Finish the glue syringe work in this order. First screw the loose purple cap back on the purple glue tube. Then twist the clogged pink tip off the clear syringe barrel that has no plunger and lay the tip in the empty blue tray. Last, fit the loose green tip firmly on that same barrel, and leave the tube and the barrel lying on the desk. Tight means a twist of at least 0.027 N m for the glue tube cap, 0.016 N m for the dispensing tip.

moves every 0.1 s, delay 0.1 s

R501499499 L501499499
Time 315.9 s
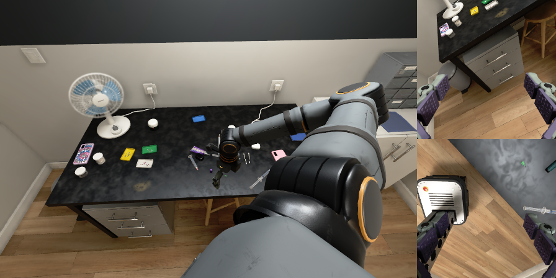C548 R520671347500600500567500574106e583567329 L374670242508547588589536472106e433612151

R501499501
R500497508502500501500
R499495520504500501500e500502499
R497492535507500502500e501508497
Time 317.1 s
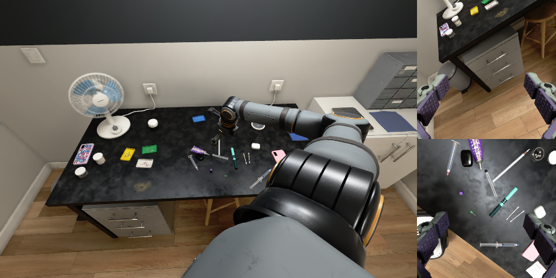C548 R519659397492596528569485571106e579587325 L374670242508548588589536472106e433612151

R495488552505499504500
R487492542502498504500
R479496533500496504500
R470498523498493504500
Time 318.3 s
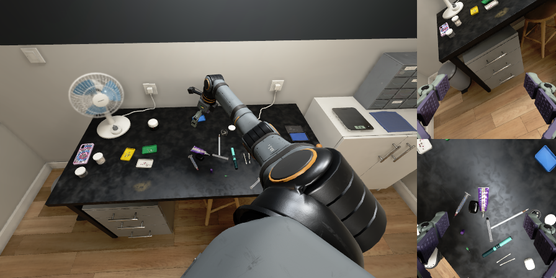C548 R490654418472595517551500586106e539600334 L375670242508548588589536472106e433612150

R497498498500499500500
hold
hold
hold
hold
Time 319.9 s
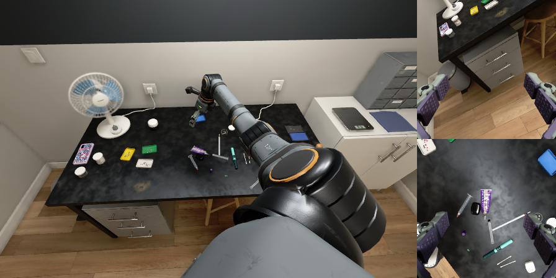C548 R489654418472595516550500587106e538600334 L374671242508548588589536472106e433611151

R501523499e498523500 L501524499e500525502
R500529499e497525500 L500529499e501529505
R500529498e497525500 L500529499e501529505
R501527498e497525500 L500527499e500527504
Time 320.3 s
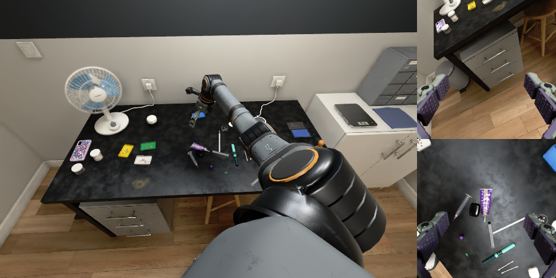C548 R489655418472595516550500587106e538601334 L375672242508548588589536472106e433613152

R501522499e499524501 L500523500e500525501
R501524499e498524501 L501524500e500526501
R501523499e498524501 L501523499e500526501
R501524499e498524500 L501524499e500526501
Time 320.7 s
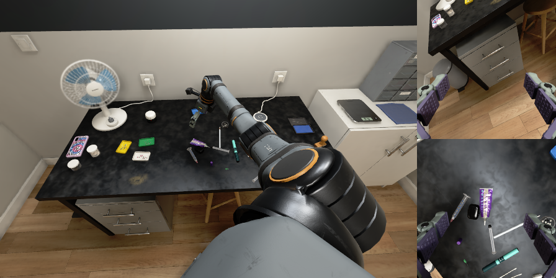C548 R489655418472595516550500587106e538601334 L375672242508548588589536472106e433613152

R501522499e499524501 L500523499e499525500
R501523499e498525501 L500523499e499526501
R501523499e498525501 L500523499e499526501
R501524499e498525500 L501524499e500526501
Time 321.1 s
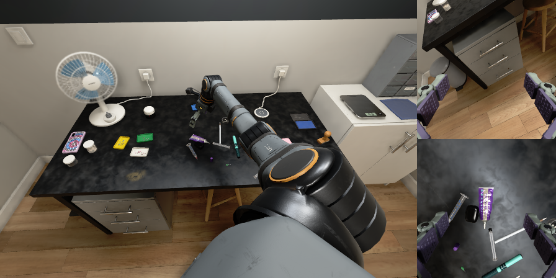C548 R490655418472595516550500587106e538601334 L374672242508548588589536472106e433613152

R500524499e498525500 L501524499e500526501
R500524499e498525500 L501524499e500526501
R500524499e498525500 L500524499e500526501
R501524499e498525500 L500524499e500526501
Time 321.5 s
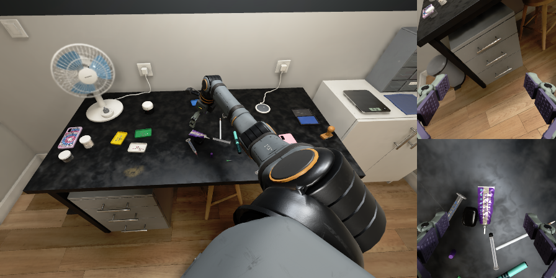C548 R489655418472595516550500587106e538601334 L374672242508548588589536472106e433613152

R501524499e498525500 L500525499e500527502
R501522499e499525501 L501523499e500525501
R501518499e500524501 L501519500e499523498
R501512499e500518501 L501512500e498517497
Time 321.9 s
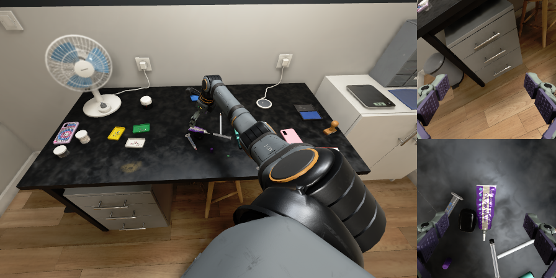C548 R489655418472595516550500587106e538599334 L374672242508548588589536472106e433612152

L501506499
R500501499
hold
hold
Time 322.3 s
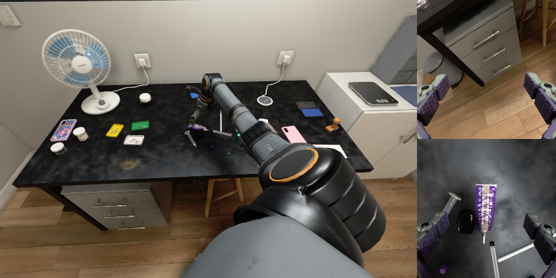C548 R489653418472595516550500587106e538600334 L375670242508548588589536472106e433612150

hold
R500499499500500500460
R501499499500500500460
R501499499500500500460
R501499499500500500460
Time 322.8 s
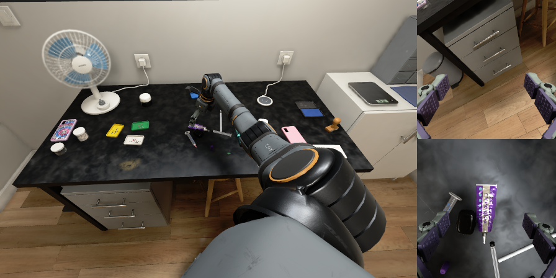C548 R489653418472595516550500587100e538600334 L375670242508548588589536472106e433612150

R500499499500500500463
R500499499
hold
hold
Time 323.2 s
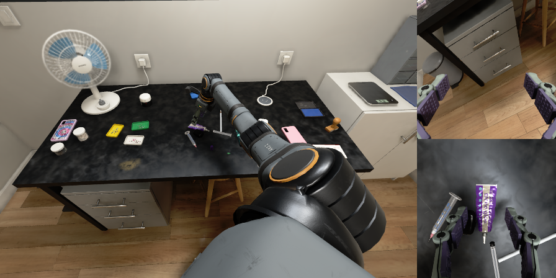C548 R489653418472595516550500587058e538600334 L375670242508548588589536472106e433612150

R501500499500500500540
R500503499500501500540
R498508499
R496516500500502501495
R494521501
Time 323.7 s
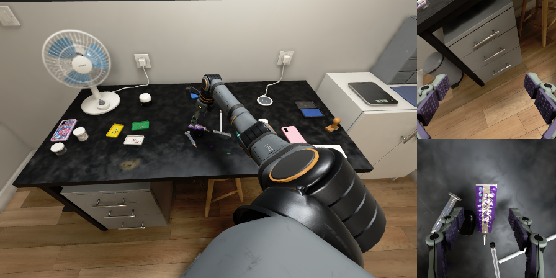C548 R489655418472595516550500586081e536601334 L375670242508548588589536472106e433612151

R494523502
R494520502
R496514502
R497507501
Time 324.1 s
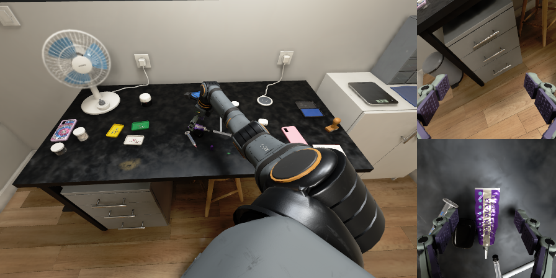C548 R487664419472594516551501586070e531600334 L375670242508548588589536472106e433612150

hold
R501500499 L500499499
hold
R501499499500500500476
